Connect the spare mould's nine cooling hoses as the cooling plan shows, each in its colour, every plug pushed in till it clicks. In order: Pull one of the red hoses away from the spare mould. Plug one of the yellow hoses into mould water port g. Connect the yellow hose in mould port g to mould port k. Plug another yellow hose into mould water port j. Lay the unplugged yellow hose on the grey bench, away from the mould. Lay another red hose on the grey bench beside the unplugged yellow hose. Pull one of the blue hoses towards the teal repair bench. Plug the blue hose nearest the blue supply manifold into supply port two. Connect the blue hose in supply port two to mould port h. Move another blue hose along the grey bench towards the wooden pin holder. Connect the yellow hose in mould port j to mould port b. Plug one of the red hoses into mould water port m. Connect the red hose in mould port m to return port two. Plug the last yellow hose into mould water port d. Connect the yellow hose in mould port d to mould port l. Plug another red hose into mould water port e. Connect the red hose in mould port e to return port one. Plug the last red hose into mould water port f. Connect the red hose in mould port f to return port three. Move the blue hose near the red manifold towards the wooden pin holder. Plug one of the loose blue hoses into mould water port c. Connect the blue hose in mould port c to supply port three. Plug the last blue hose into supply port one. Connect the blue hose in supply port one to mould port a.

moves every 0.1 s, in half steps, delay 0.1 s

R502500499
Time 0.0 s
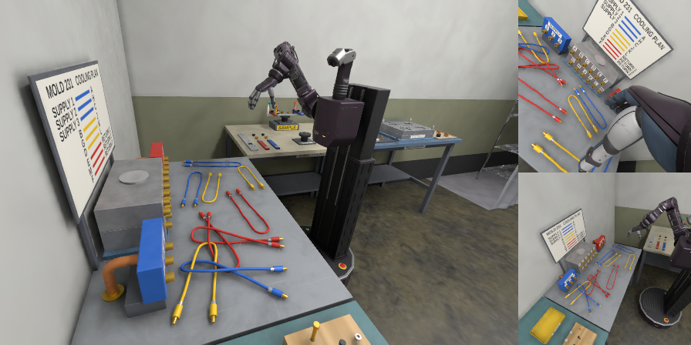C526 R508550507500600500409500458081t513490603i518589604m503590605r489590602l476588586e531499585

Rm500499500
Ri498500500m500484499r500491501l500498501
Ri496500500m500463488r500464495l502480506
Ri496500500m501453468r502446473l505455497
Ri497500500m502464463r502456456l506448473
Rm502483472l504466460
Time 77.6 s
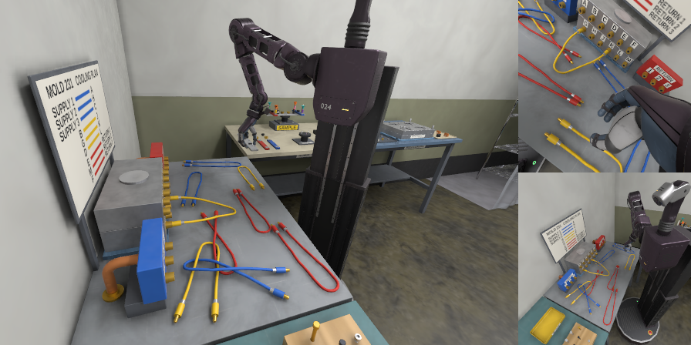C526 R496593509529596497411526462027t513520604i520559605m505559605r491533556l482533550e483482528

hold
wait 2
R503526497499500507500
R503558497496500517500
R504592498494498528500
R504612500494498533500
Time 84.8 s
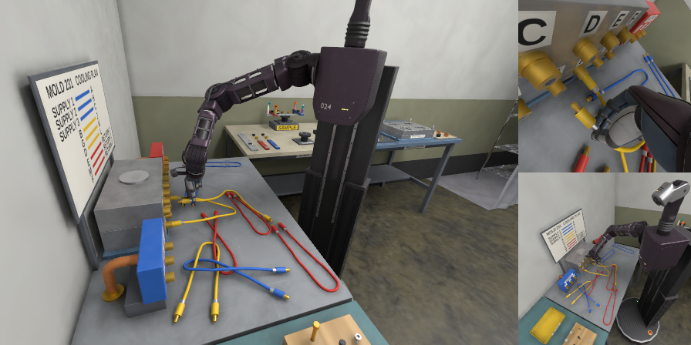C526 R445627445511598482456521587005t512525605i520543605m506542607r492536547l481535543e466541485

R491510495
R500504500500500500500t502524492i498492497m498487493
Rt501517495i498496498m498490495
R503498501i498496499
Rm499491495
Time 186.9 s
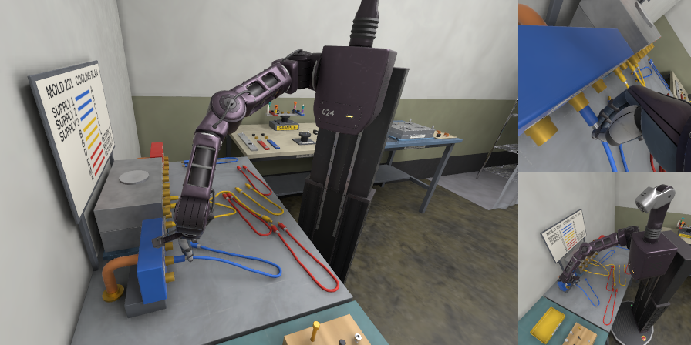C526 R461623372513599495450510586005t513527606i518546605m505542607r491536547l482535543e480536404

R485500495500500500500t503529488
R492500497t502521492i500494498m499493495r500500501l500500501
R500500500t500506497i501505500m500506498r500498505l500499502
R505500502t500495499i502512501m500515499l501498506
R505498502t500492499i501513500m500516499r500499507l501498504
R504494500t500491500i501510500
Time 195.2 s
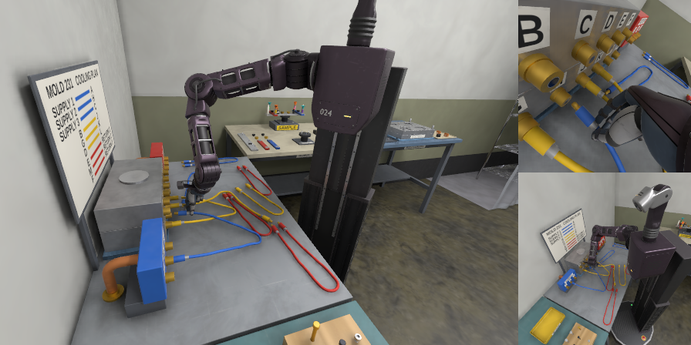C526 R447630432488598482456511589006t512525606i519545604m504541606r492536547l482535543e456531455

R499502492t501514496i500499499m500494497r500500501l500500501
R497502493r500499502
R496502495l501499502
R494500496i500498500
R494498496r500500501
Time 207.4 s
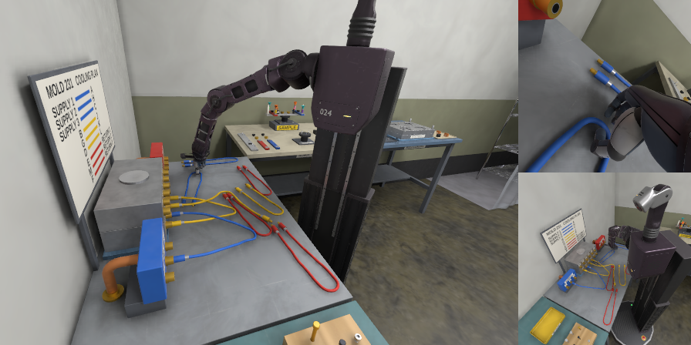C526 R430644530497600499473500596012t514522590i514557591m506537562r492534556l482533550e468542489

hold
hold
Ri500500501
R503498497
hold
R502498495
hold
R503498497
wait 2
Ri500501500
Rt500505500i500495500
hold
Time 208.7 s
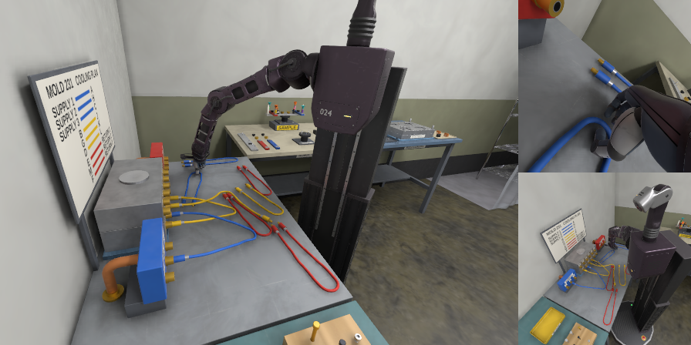C526 R430644530497600499473500596012t514522590i514556592m506537562r492534556l482533550e468543488

hold
Ri500495500
Ri500495500
Rt500498500
Rt500496500i500495500
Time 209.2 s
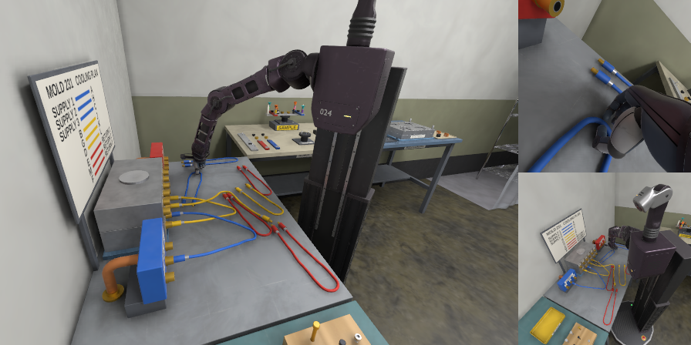C526 R430644530497600499473500596003t514527590i515549592m506537562r492534556l482533550e468543488

Ri500495500
hold
Ri501495499
Ri501495499
Ri500499500
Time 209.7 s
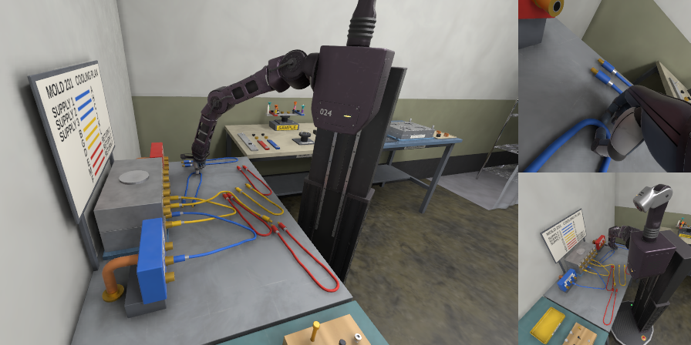C526 R430644530497600499473500596004t514524590i516543592m506537562r492534556l482533550e468543488

Rt501505499i501497498r500500499l500500499
Rt501510497i501493495m500500497r500500497l501500498
Rt501512495i502491493
Rt501511495i501490492l501500498
R504492498t501511495m500500497r500500498l501500498
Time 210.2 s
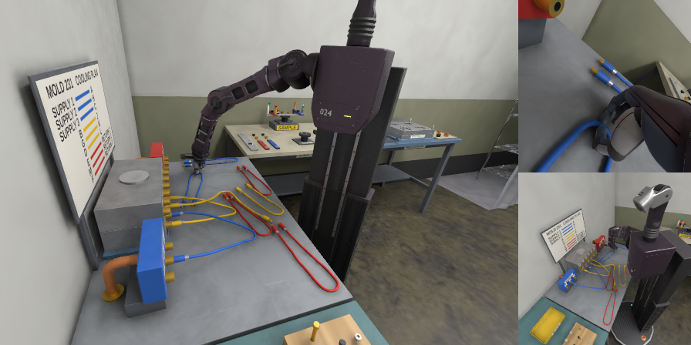C526 R430644530497600499473500596002t514526590i517542592m506537560r492534553l482533549e468543488

R504480498i502489492r500500498
R501462497m500500497r500500498l500500498
R503444497m500500497r500500498l500500498
R504424498r500500498
R504402498m500500498r500500498l500500498
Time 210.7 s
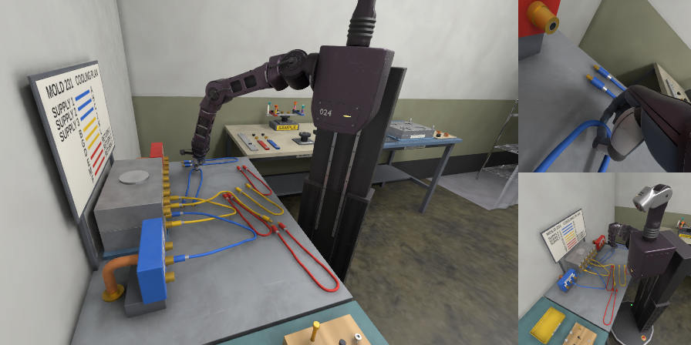C526 R430637530496600499473500596001t514526591i516543592m506537556r492533551l482533546e466534491

R504386498m500501498r500501498
R504382498l500501498
R504382498
R503382497r500501499
R501382497l500501499
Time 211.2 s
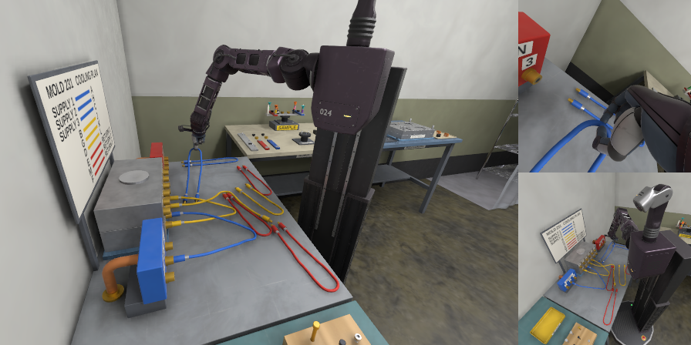C526 R430608530496600499473500596002t514526591i516543592m506538553r492534548l482534544e472506507

R501384497e552428532
R502382495r499501499e555432527
R502382490e551436518
R506396472e541446509
R511424437r500501500
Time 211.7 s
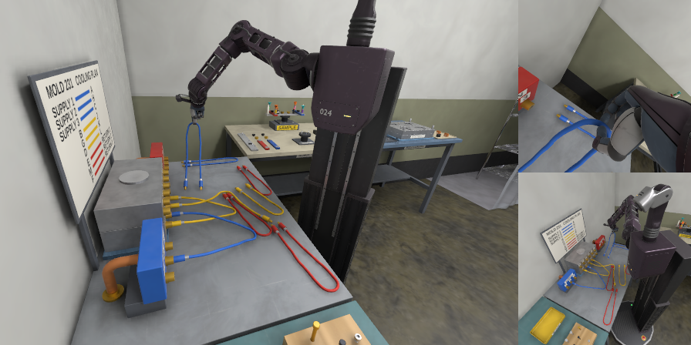C526 R430577529496600499473500596002t514526591i516543592m506538553r491536547l482535543e487486515

R514452410
R516474398
R513476412t501511495i502488492e484484478
R510458442e492462471
R508444466e506452472
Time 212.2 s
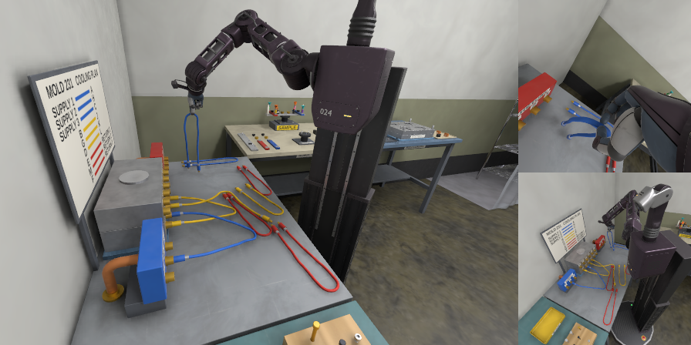C526 R433564509496600499473500596002t514526591i516542592m506538553r491536547l482535543e489478513

R505444485t501512494e513458479
R502458495i502488491e512470486
Re503486492
hold
R499500498
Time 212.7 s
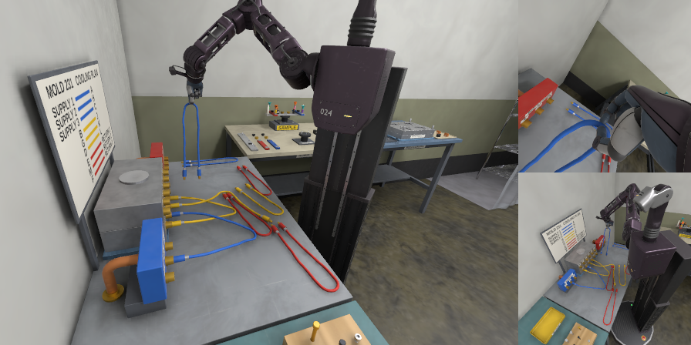C526 R434552505496600499473500596002t514526591i516542592m506538553r491536547l482535543e491468508

R501498497t502512494
hold
hold
hold
hold
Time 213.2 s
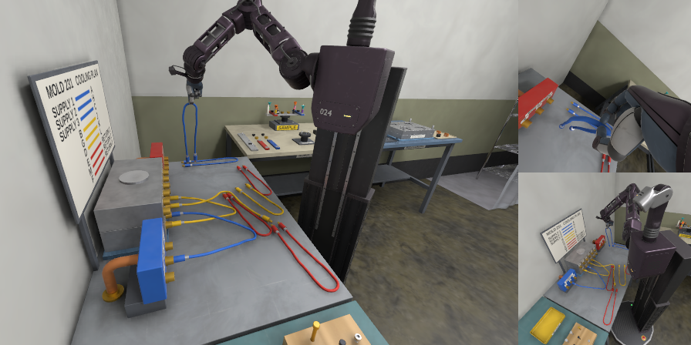C526 R434552505497600499473500596002t514526591i516542592m506538553r491536547l482535543e491468508

hold
hold
hold
hold
hold
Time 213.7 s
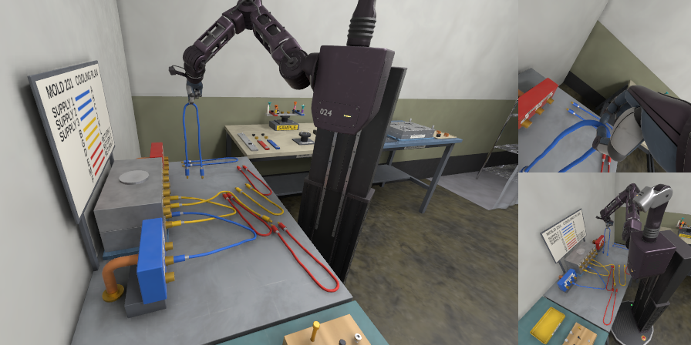C526 R434552505497600499473500596002t514526591i516542592m506538553r491536547l482535543e491468508

hold
hold
hold
hold
hold
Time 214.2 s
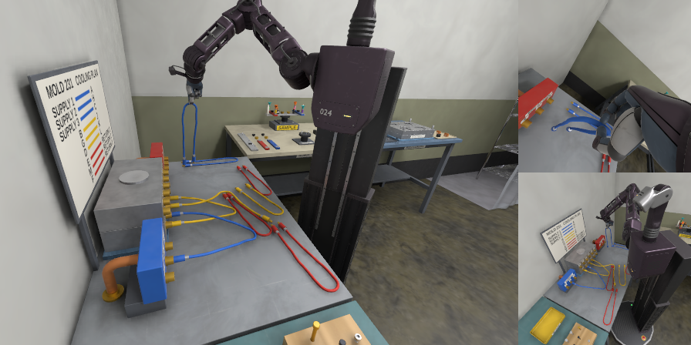C526 R434552505497600499473500596002t514526591i516542592m506538553r491536547l482535543e491468508

hold
hold
hold
hold
hold
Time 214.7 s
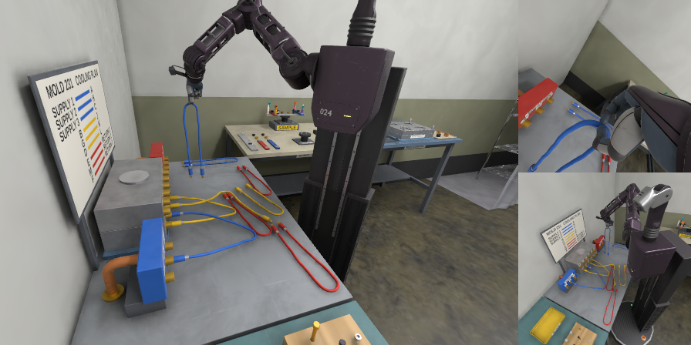C526 R434552505497600499473500596002t514526591i516542592m506538553r491536547l482535543e491468508

hold
hold
hold
hold
hold
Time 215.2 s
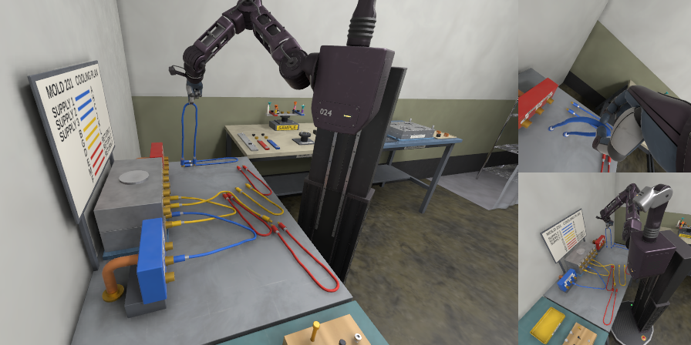C526 R434552505497600499473500596002t514526591i516542592m506538553r491536547l482535543e491468508

hold
hold
hold
hold
hold
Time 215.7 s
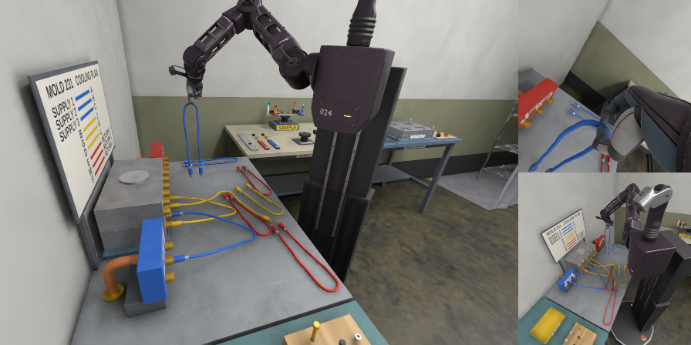C526 R434552505497600499473500596002t514526591i516542592m506538553r491536547l482535543e491468508

hold
hold
hold
hold
hold
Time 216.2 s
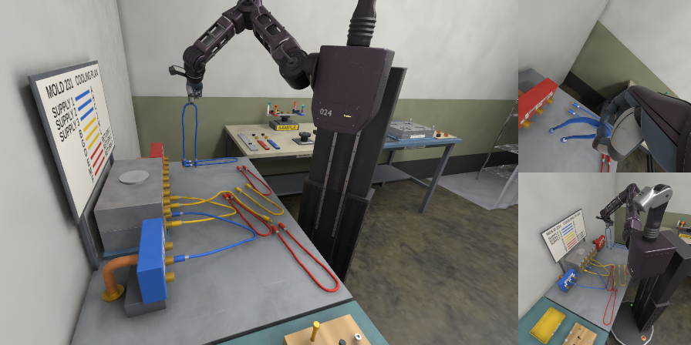C526 R434552505497600499473500596002t514526591i516542592m506538553r491536547l482535543e491468508

hold
hold
hold
hold
hold
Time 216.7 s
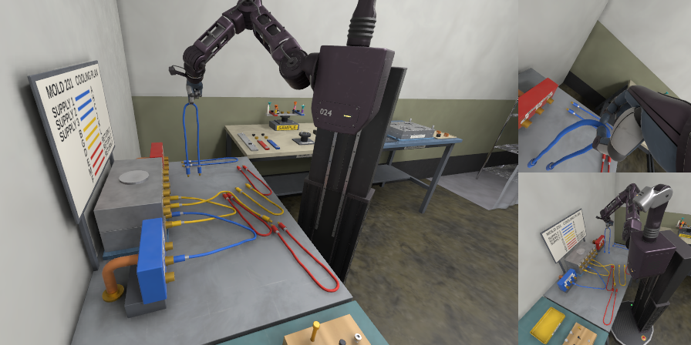C526 R434552505497600499473500596002t514526591i516542592m506538553r491536547l482535543e491468508

hold
hold
hold
hold
hold
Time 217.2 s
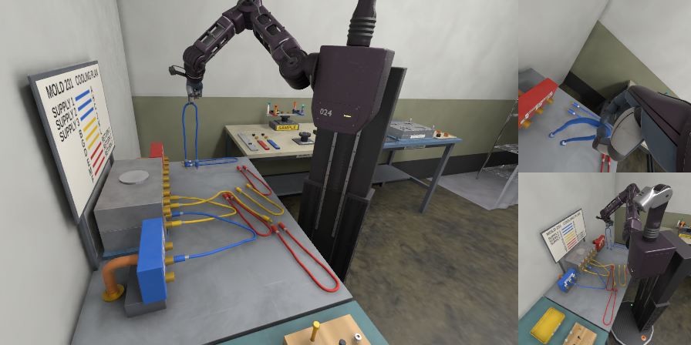C526 R434552505497600499473500596002t514526591i516542592m506538553r491536547l482535543e491468508

hold
hold
hold
hold
hold
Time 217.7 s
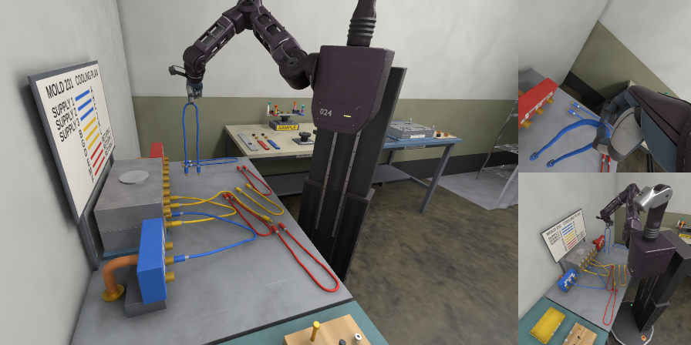C526 R434552505497600499473500596002t514526591i516542592m506538553r491536547l482535543e491468508

hold
hold
hold
hold
hold
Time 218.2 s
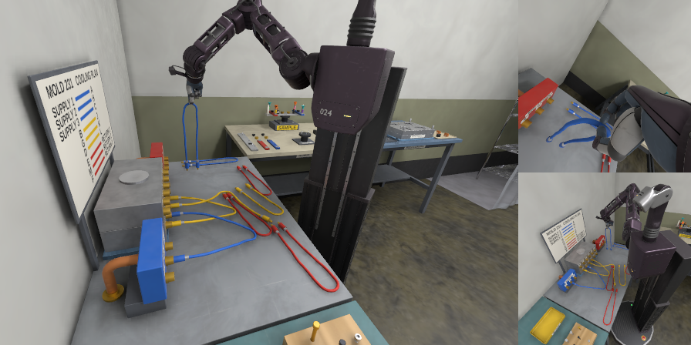C526 R434552505497600499473500596002t514526591i516542592m506538553r491536547l482535543e491468508

hold
hold
hold
hold
hold
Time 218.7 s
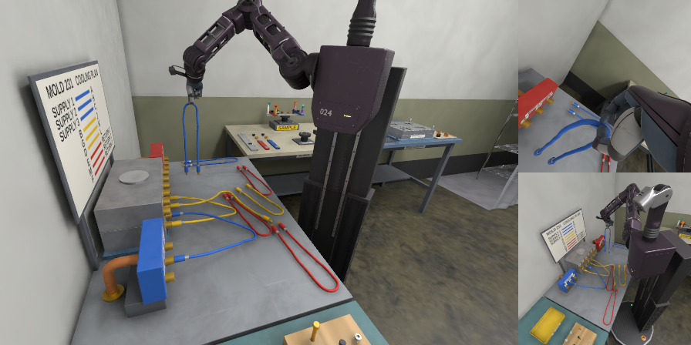C526 R434552505497600499473500596002t514526591i516542592m506538553r491536547l482535543e491468508

hold
hold
hold
hold
hold
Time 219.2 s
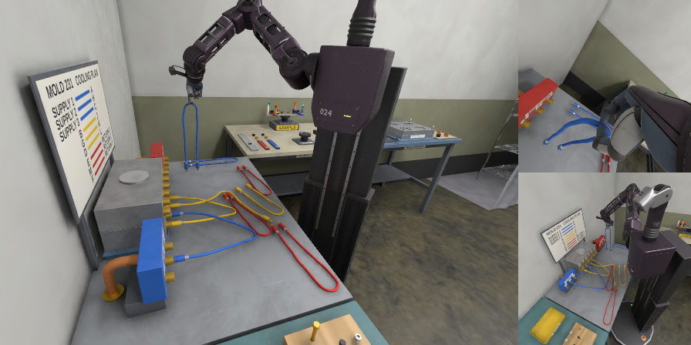C526 R434552505497600499473500596002t514526591i516542592m506538553r491536547l482535543e491468508

hold
hold
hold
hold
hold
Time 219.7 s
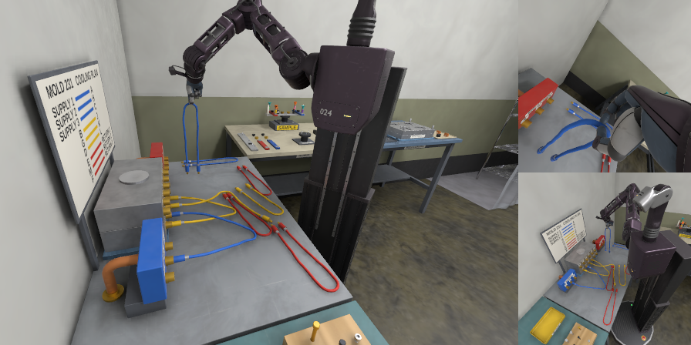C526 R434552505497600499473500596002t514526591i516542592m506538553r491536547l482535543e491468508

hold
hold
hold
hold
hold
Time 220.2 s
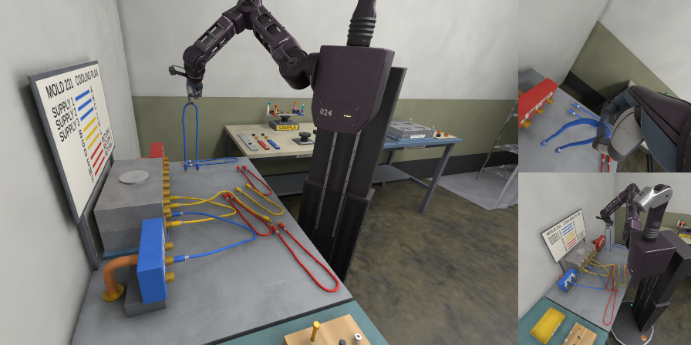C526 R434552505497600499473500596002t514526591i516542592m506538553r491536547l482535543e491468508

hold
hold
hold
hold
hold
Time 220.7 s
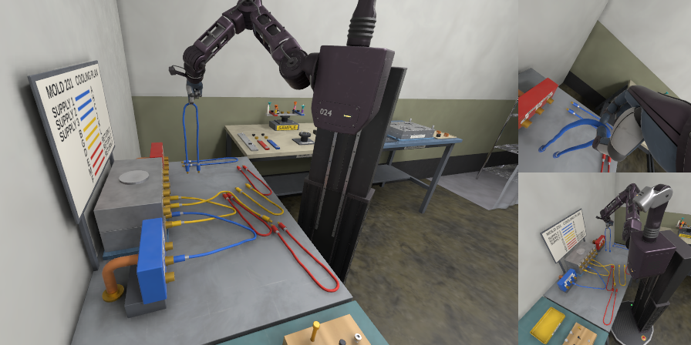C526 R434552505497600499473500596002t514526591i516542592m506538553r491536547l482535543e491468508

hold
hold
hold
hold
hold
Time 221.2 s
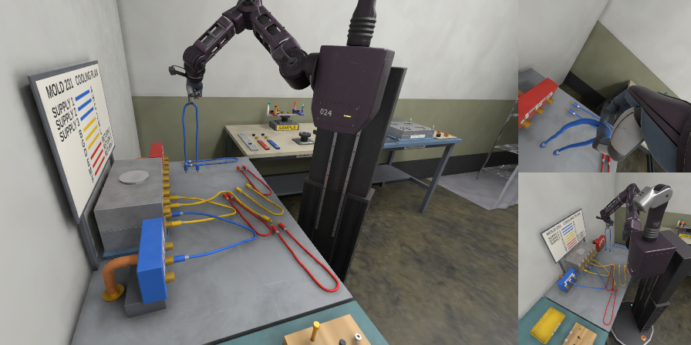C526 R434552505497600499473500596002t514526591i516542592m506538553r491536547l482535543e491468508

hold
hold
hold
hold
hold
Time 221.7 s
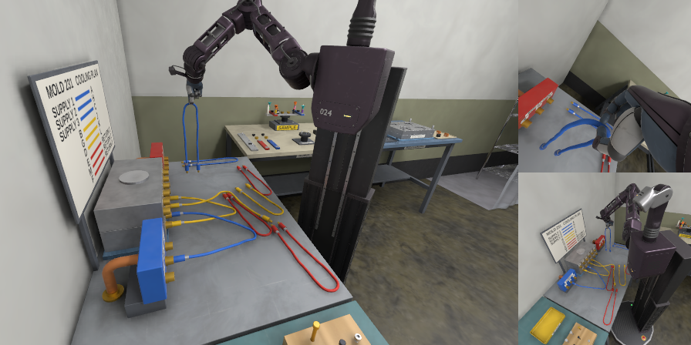C526 R434552505497600499473500596002t514526591i516542592m506538553r491536547l482535543e491468508

hold
hold
hold
hold
hold
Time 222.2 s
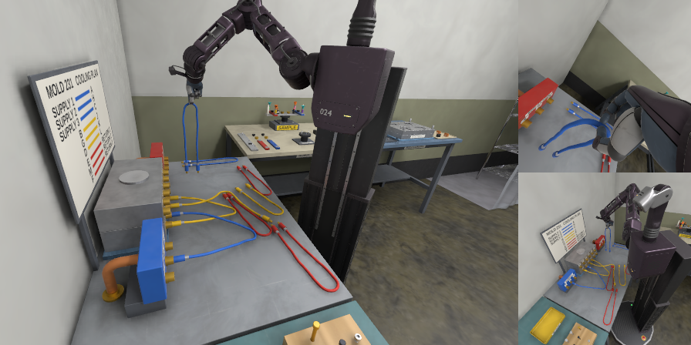C526 R434552505497600499473500596002t514526591i516542592m506538553r491536547l482535543e491468508

hold
hold
hold
hold
hold
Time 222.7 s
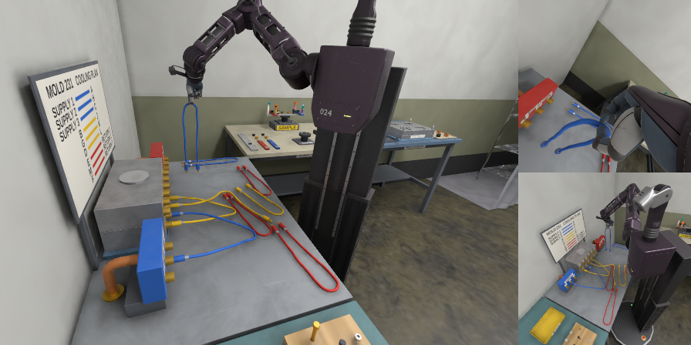C526 R434552505497600499473500596002t514526591i516542592m506538553r491536547l482535543e491468508

hold
hold
hold
hold
hold
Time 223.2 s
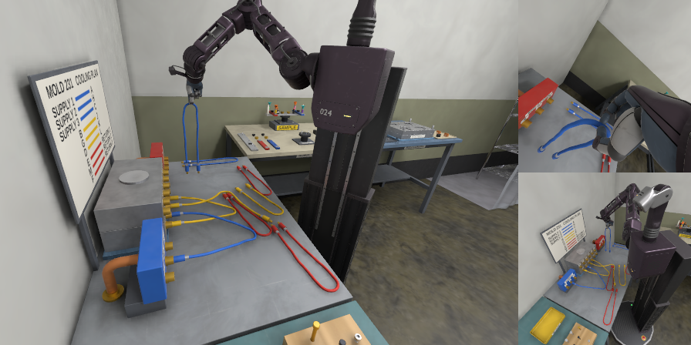C526 R434552505497600499473500596002t514526591i516542592m506538553r491536547l482535543e491468508

hold
hold
hold
hold
hold
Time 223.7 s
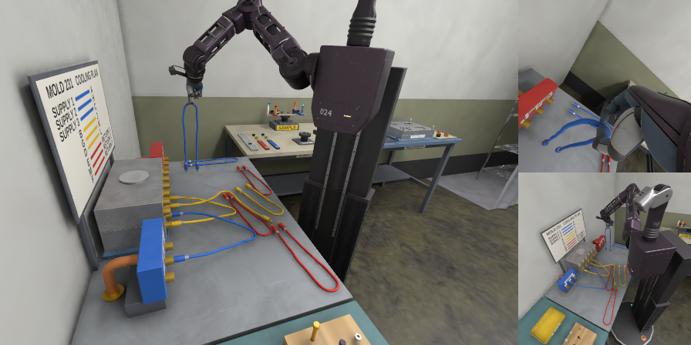C526 R434552505497600499473500596002t514526591i516542592m506538553r491536547l482535543e491468508

hold
hold
hold
hold
hold
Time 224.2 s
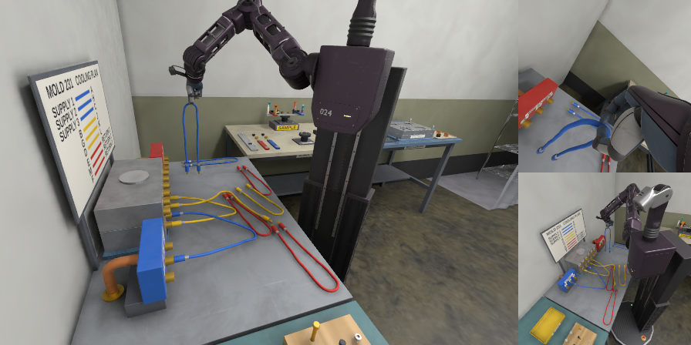C526 R434552505497600499473500596002t514526591i516542592m506538553r491536547l482535543e491468508

hold
hold
hold
hold
hold
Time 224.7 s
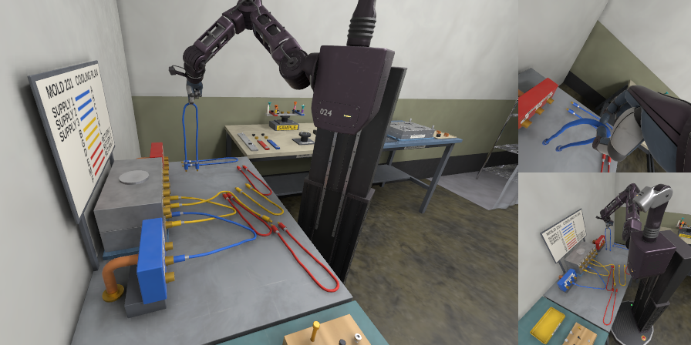C526 R434552505497600499473500596002t514526591i516542592m506538553r491536547l482535543e491468508

hold
hold
hold
hold
hold
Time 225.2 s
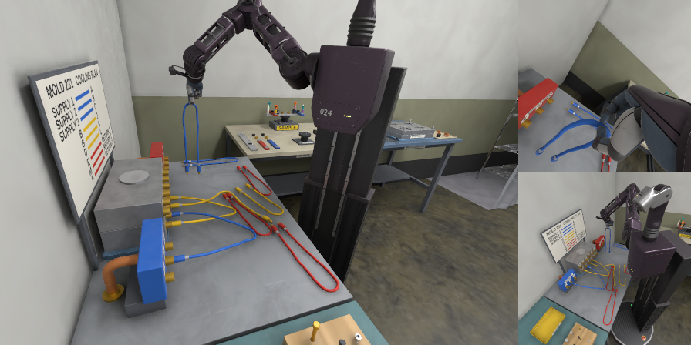C526 R434552505497600499473500596002t514526591i516542592m506538553r491536547l482535543e491468508

hold
hold
hold
hold
hold
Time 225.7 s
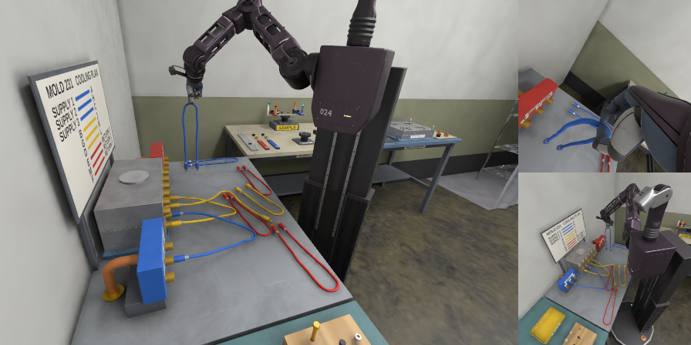C526 R434552505497600499473500596002t514526591i516542592m506538553r491536547l482535543e491468508

hold
hold
hold
hold
hold
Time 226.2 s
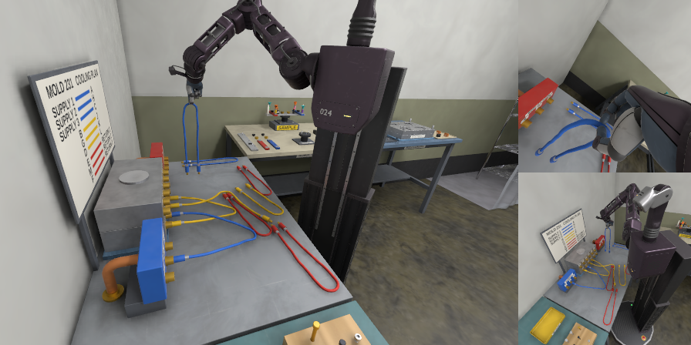C526 R434552505497600499473500596002t514526591i516542592m506538553r491536547l482535543e491468508

hold
hold
hold
hold
hold
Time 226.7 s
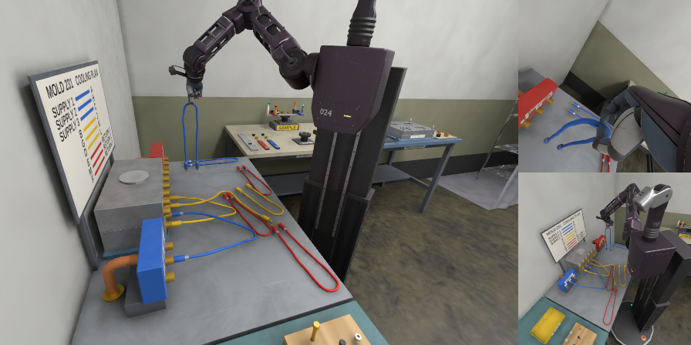C526 R434552505497600499473500596002t514526591i516542592m506538553r491536547l482535543e491468508

hold
hold
hold
hold
hold
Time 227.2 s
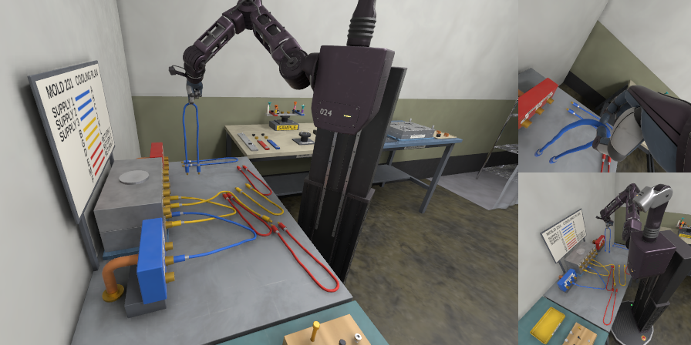C526 R434552505497600499473500596002t514526591i516542592m506538553r491536547l482535543e491468508

hold
hold
hold
hold
hold
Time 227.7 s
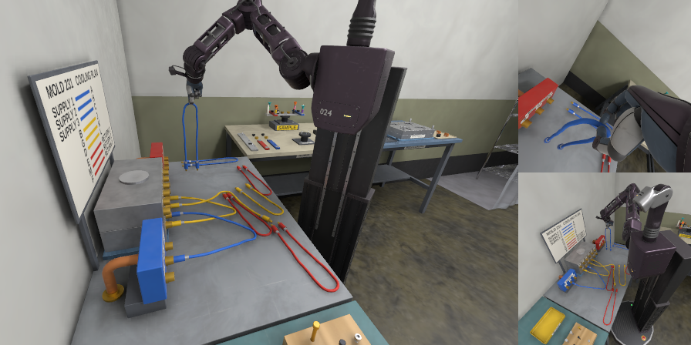C526 R434552505497600499473500596002t514526591i516542592m506538553r491536547l482535543e491468508

hold
hold
hold
hold
hold
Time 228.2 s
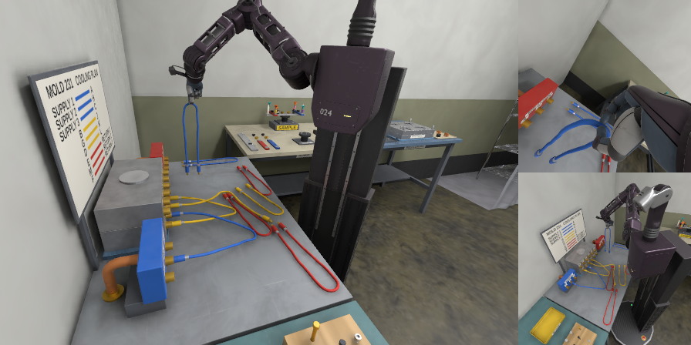C526 R434552505497600499473500596002t514526591i516542592m506538553r491536547l482535543e491468508

hold
hold
hold
hold
hold
